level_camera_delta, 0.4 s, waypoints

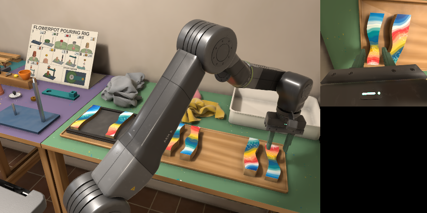R 408 572 711, 0 100 0, -98 0 19, 43. Base. Camera 655, 1 51 86, 100 -2 0

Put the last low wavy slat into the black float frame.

R501558500500500500500 B500500500
